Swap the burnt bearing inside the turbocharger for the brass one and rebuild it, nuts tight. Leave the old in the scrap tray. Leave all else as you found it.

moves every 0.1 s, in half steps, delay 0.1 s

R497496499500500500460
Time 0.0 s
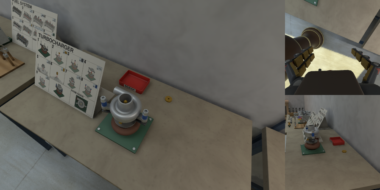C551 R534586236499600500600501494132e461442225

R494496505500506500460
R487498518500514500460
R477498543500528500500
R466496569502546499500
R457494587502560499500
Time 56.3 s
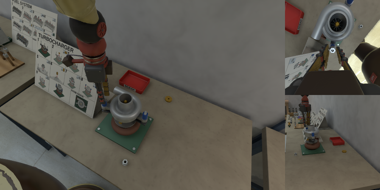C551 R473615338500600500498500400028e452453292

R498496496500566500500
R498496496500534500500
hold
hold
hold
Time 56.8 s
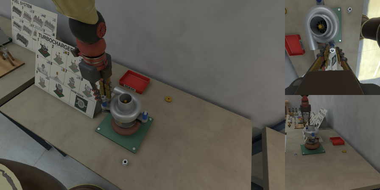C551 R473615338500600500449500414025e452453292

R499496498500500500491
R499496498500500500491
R499496498500500500491
hold
R499496498500478500500
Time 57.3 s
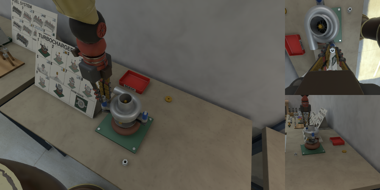C551 R473615338500600500449500414018e452453292

R499496498500436500500
R499496498500408500500
R499496498500398500500
R499496498502398499500
R499496498502398499500
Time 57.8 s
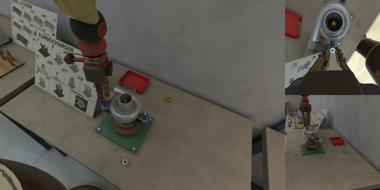C551 R473615338499600500496500400018e452453292

R499496498499398498500
R499496498499396498500
R499496498500396500500
R499496498500398500500
R499496498502398499500
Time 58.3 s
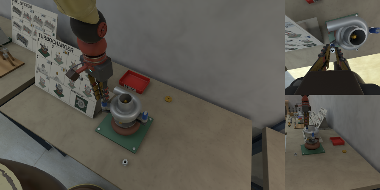C551 R473615338499600500584501446018e452454292

R499496498500396500500
R499496498499396498500
R498496496501398497500
R499496498502398499500
R499496498500396500500
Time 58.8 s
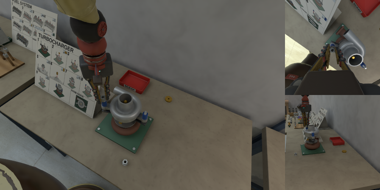C551 R473615338499600499593501537018e452454292

R499496498499396498500
R499496498501398497500
R499496498500398500500
R499496498500396500500
R499496498502396499500
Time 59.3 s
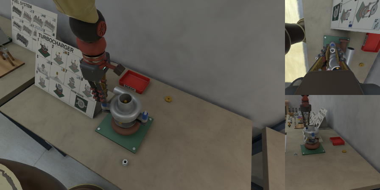C551 R473615338500600499524501597018e451454292

R499496498501398497500
R498496496499418498500
R499498498500452500500
R499496498500480500500
R499492498500494500500
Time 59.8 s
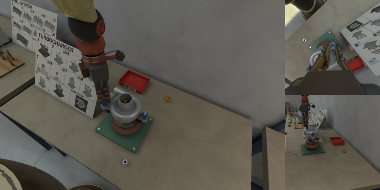C551 R473614338501600499451501587018e451454291

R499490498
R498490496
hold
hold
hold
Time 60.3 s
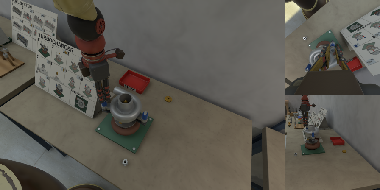C551 R473613338501600500447501585018e451453291

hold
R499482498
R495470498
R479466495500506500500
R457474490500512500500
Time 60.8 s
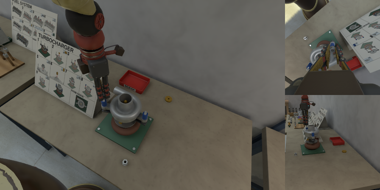C551 R472610338501600500448501585019e450451289

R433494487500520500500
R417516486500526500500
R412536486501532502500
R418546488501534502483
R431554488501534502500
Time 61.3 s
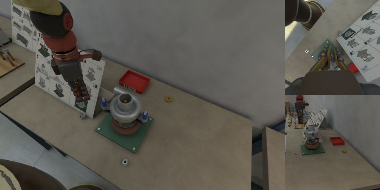C551 R455612335501600499465501594011e441449289

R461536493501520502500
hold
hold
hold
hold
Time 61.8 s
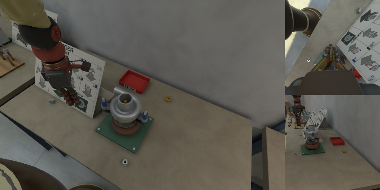C551 R446619334501600499480501598000e437454294

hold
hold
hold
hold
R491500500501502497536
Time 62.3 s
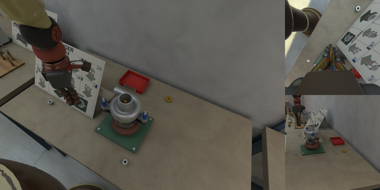C551 R446619334501600499480501598000e437454294

R477506507502504495500
R458516519502506490500
R442524527502508486500
R430528531503508483500
R428528534504510482500
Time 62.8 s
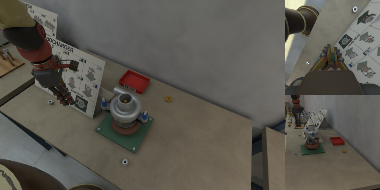C551 R438623338508600500484501599011e429457297

R428528534504510482500
R429528532504510482500
R430528534504512482500
R430530535503512483500
R430530535502510481500
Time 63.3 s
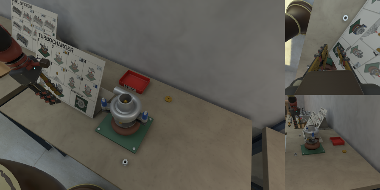C551 R419631347526597501493501600036e410470302

R430530534502510481500
R430528534503510483500
R431528533501510484500
R433528532501510484500
R437528530501508484500
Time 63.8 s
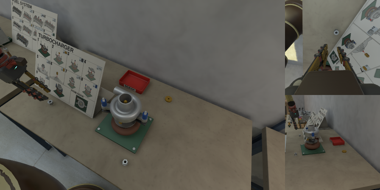C551 R398641358544590497504501600036e391486310

R455532521501506488500
R474536511501504493500
R490534503
R500528500
R504518498
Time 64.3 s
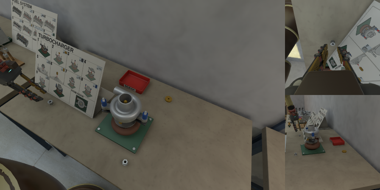C551 R388650362552585495508501600036e380502315

R502512499
R499506498
R501502497
hold
R504498498
